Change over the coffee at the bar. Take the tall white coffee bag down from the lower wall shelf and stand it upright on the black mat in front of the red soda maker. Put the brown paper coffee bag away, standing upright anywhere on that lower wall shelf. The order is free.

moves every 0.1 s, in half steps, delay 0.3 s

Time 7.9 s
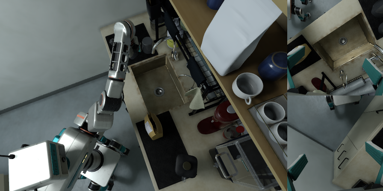C568 R418723170500600500543500590144e356702134 L464723393500600500543500590144e442697322

hold
R497494501 L497496501
R495484503e491484508 L495486503e496488505
R492468504499500497500e484468511 L492472504499500497500e491476508
R492452504e480452517 L492458504e489462509
R492442504e480440523 L492446504e484452511
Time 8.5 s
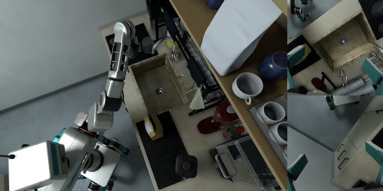C568 R418723170500600500543500590144e356702134 L464723393500600500543500590144e442697322

R498434499e479432531 L497436501e479446514
R503436499e482432530 L503436499500500500500e479444514
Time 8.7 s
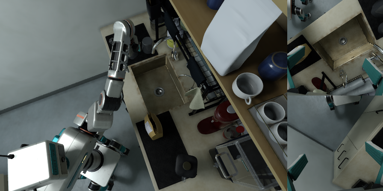C568 R417721170500600500543500590144e355700135 L464721393500600500543500590144e441696323

R503442499e488438523 L503440499e484446510
R503446499e491442516 L503444499e489448507
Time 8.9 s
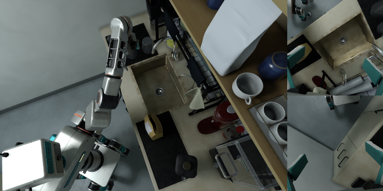C568 R416716171501600500543500590144e353695137 L463717394501600500543500590144e439692324

R503450499e494444513 L503446499e492450504
R505450497e494444513 L505446497e492450504
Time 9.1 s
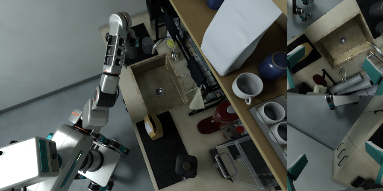C568 R416710171501600500543500590144e351689140 L463711394501600500543500590144e437687325

R504452499e497446509 L505450497e497450503
R504450499500500500500e497446508 L504450499e497450501
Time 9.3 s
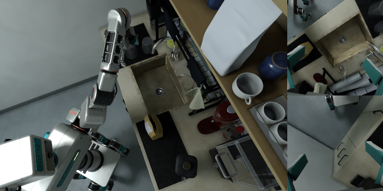C568 R416705171501600500543500590144e350684142 L463706394501600500543500590144e436682326

R503450499e501446504 L504450499501500503500e500450500
R505448497e500444506 L505446497e497448501
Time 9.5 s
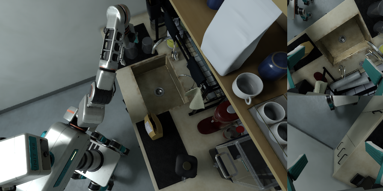C568 R417701171501600500543500590144e350679143 L463701393501600500543500590144e435678326

R503450497e501446504 L505448497e500448500
R503450497e501446504 L503448499e500448500
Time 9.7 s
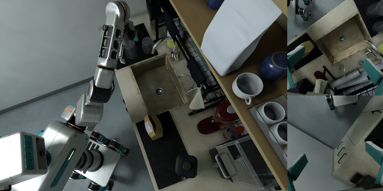C568 R417697171501600500543500590144e349675143 L464697393501600500543500590144e435674326

R503452499e501448503 L503450499e503450499
R503452499502500501500e502448501 L503450499e504452499
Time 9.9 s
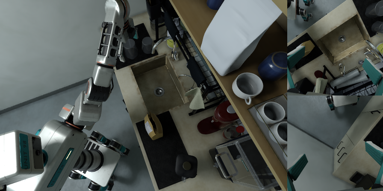C568 R417692171501600500543500590144e349670144 L464693393500600500543500590144e435670326

R503454499e502448501 L503452499e505452497
R501456498e501452496 L500456500e508454496
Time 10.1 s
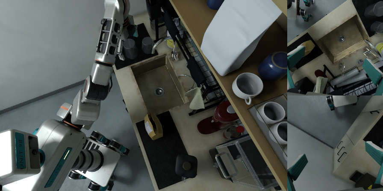C568 R417688170501600500543500590144e349665144 L464688393500600500543500590144e435665326

R500466500e501458490 L500466500e513460492
R500478500e501474492 L500478500e511474493
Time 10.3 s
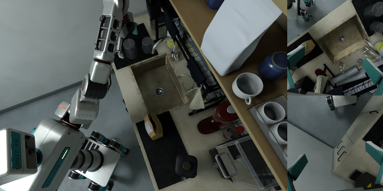C568 R418684170501600500543500590144e349661145 L464684393500600500543500590144e435661326

Re501486496 L500490500
hold
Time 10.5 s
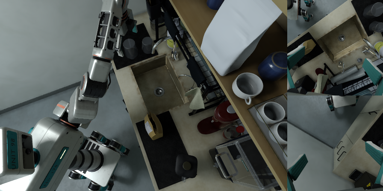C568 R418680170500600501543499590144e349657144 L465680393500600500543500590144e436657326

hold
hold
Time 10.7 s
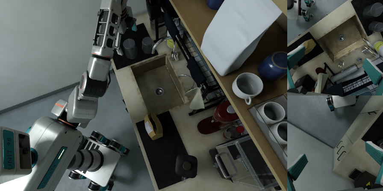C568 R418678170500600501543499590144e349654143 L464678393500600500543500590144e437654325

hold
hold
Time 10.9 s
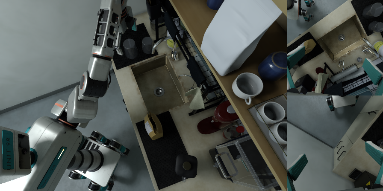C568 R418678170500600501543499590144e349654143 L465678393500600500543500590144e437654325

E498504
E492522
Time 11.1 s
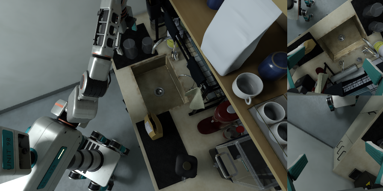C568 R418678170500600501543499590144e349653143 L464677393500600500543500590144e437654325

E482548
E475566
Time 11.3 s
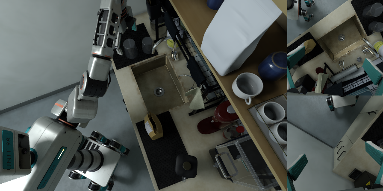C568 R418678170500600501543499590144e349653143 L465677393500600500543500590144e437654325

E476564
E484543
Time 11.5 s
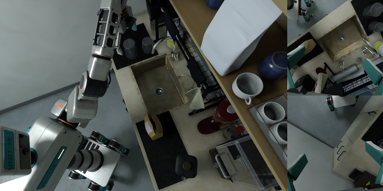C568 R418678170500600501543499590144e349653143 L465677393500600500543500590144e437654325

hold
hold
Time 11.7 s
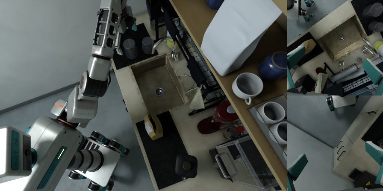C568 R418678170500600501543499590144e349653143 L464677393500600500543500590144e437654325

hold
hold
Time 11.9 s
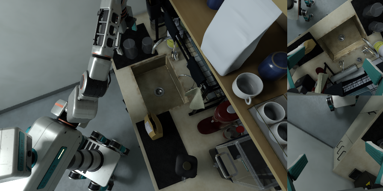C568 R418678170500600501543499590144e349653143 L465677393500600500543500590144e437654325

hold
hold
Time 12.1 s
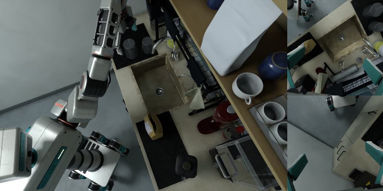C568 R418678170500600501543499590144e349653143 L465677393500600500543500590144e437654325

L506496493506504499500
L511492486514508501500
L519488477524514501500e529522439
R500500498 L524486472531516500500e536534424
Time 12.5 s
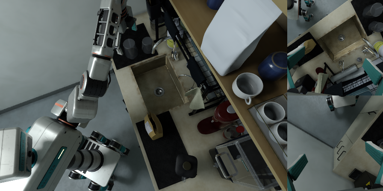C568 R418678170500600501543499590144e349653143 L465677393500600500543500590144e437654325

L529486467537518500500e543546411
L530486465541520498500e544556405
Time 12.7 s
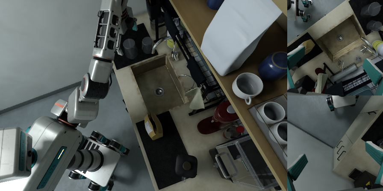C568 R418678170500600501543499590144e349653143 L465677392500600505545496589144e438655323

L532486466543522499500
L532484466544524497500
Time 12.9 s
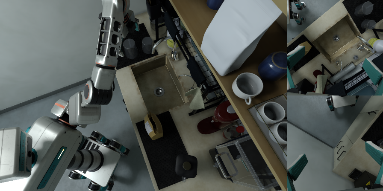C568 R418678170500600501543499590144e349653143 L468676389501599514549488586144e441657317

L531482468544524497500
L531482470544524497500
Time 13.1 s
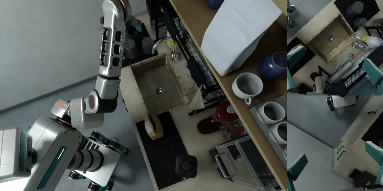C568 R418678170500600501543499590144e349653143 L470674387502597526554477581144e445662309

L530482472543524499500
L530482474543524499500
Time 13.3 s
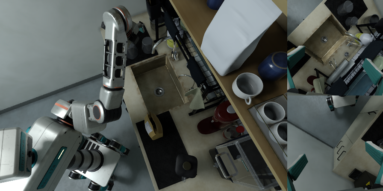C568 R418678170500600501543499590144e349653143 L473673384506593538560467573144e448667301

L530482474541526498500
L530480476541526498500
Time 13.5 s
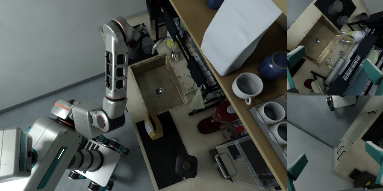C568 R418678170500600501543499590144e349653143 L475672381510587549564457564144e450673294

L527476477541526498500
L527472477543526499500
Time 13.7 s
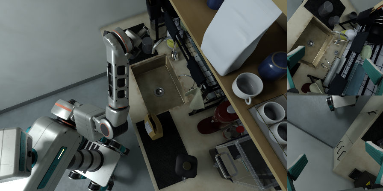C568 R418678170500600501543499590144e349653143 L478670379514580558568450553144e452679288

L528468475543526499500
L528464473541526498500
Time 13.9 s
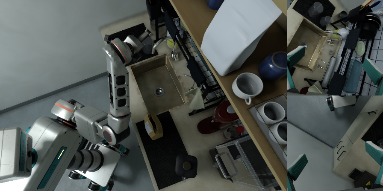C568 R418678170500600501543499590144e349653143 L480668377519573566572443541144e454685283

L527460467541526500500
L528456463541526500500
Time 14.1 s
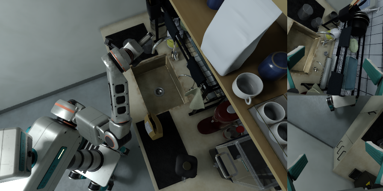C568 R418678170500600501543499590144e349653143 L483666375525564573574439528144e454690279

L529450457542526503500
L532446454542526503500
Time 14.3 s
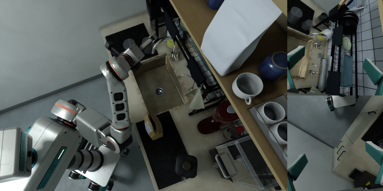C568 R418678170500600501543499590144e349653143 L485663373531555578575436515144e455696276

L533444450542526503500e500546480
L534442446542526503500e511550496
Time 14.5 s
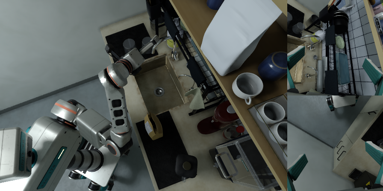C568 R418678170500600501543499590144e349653143 L487659369537545581576435501144e454700273

L535440442542528503500e517548508
L539438441542528503500
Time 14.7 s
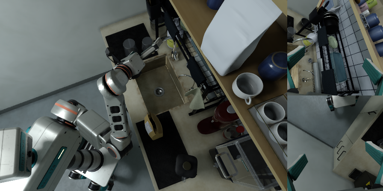C568 R418678170500600501543499590144e349653143 L490654365543535583576437487144e454703270

L542436437540528502500
L542434435542528505500
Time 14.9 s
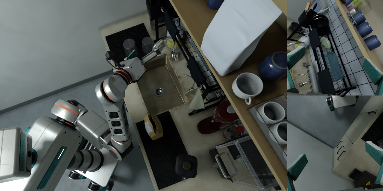C568 R418678170500600501543499590144e349653143 L493649361549525583575440474144e454707269

L543432431542528505500
L547432432542528505500
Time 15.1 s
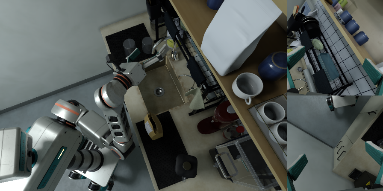C568 R418678170500600501543499590144e349653143 L496644356556516581573444461144e456711270

L551432433542528505500
L553430433542528507500
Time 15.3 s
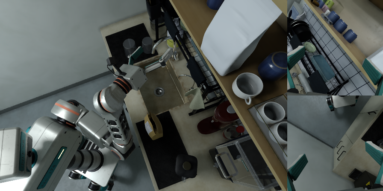C568 R418678170500600501543499590144e349653143 L500639350562507578570451449144e455712269

L557428434542528507500
L563428435540528506500
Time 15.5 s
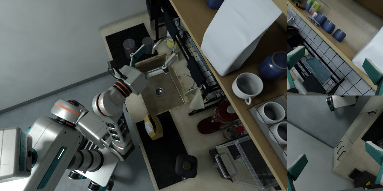C568 R418678170500600501543499590144e349653143 L504633344568499573567459438144e455713268

L570428441540528506500
L579432447540528506500
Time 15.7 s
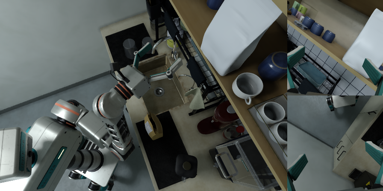C568 R418678170500600501543499590144e349653143 L508627339574492567562468428144e455712268

L583440462535524507500
L584450479527520506500
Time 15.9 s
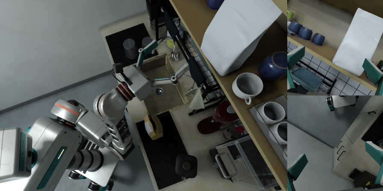C568 R418678170500600501543499590144e349653143 L514621333579487560557478421144e455711269

L577468496520514504500
L564482507
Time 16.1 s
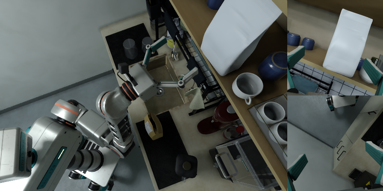C568 R418678170500600501543499590144e349653143 L520615329584482552551489415144e456708271

L543494511506506501500
hold
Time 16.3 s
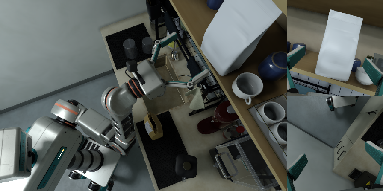C568 R418678170500600501543499590144e349653143 L527611327586480546547497412144e457705275

hold
hold
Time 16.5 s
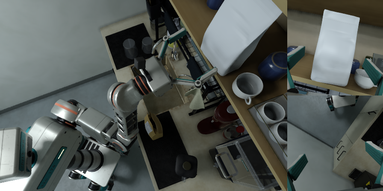C568 R418678170500600501543499590144e349653143 L533610328588479544545500411144e459703278

hold
hold
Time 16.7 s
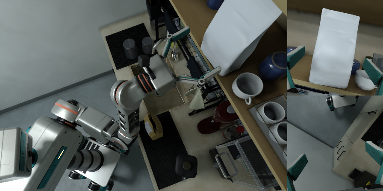C568 R418678170500600501543499590144e349653143 L534610328588479543544500410144e459703280

L521502506500498500500
L540502513498496500500
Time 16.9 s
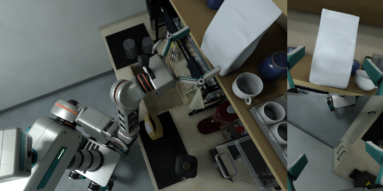C568 R418678170500600501543499590144e349653143 L534609328588479542543500410144e459703280

L557504522
L562504527500496500500
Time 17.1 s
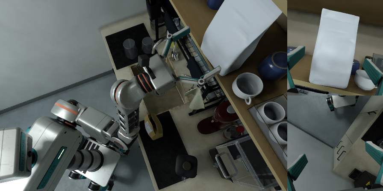C568 R418678170500600501543499590144e349653143 L534610328588479542543500410144e459703280

L563502530
L561500529
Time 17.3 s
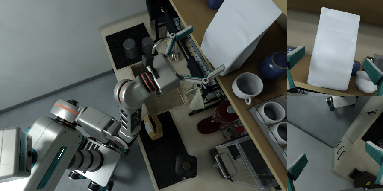C568 R418678170500600501543499590144e349653143 L538610329588480544545500411144e460703281

L559500529500500498500
L557502530
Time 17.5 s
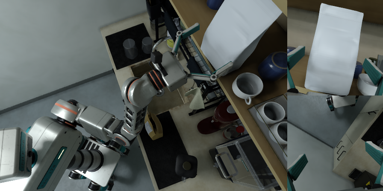C568 R418678170500600501543499590144e349653143 L543610332587480545546500411144e461702284

L550502527
L540500523
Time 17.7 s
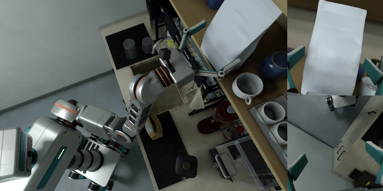C568 R418678170500600501543499590144e349653143 L548610334587480545546500411144e462701287

L524500513
hold
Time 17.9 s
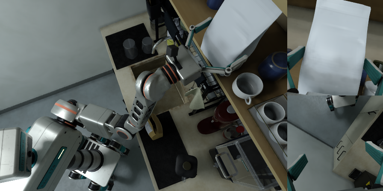C568 R418678170500600501543499590144e349653143 L553610337587479545546500411144e463700290

hold
hold
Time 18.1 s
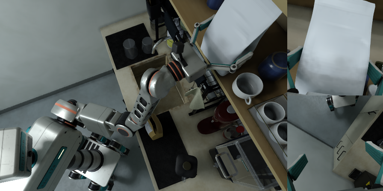C568 R418678170500600501543499590144e349653143 L557610339587479545546500411144e464699293

L500500500500500500481
hold
